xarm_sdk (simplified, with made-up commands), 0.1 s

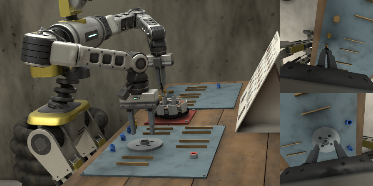R 371 -304 51, 0 0 -100, -100 -1 0, 48. L 282 274 72, 0 0 -100, 100 1 0, 8. Base. Camera 801 -1585 471, -31 93 -22, 95 29 -10
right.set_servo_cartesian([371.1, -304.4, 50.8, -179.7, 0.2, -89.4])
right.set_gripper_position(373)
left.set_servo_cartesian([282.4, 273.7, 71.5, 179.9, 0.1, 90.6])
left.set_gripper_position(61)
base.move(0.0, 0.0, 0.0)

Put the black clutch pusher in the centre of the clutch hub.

right.set_servo_cartesian([371.2, -304.5, 50.7, -179.7, 0.2, -89.4])
left.set_servo_cartesian([288.4, 257.2, 100.3, 180.0, 0.0, 90.6])
left.set_gripper_position(51)
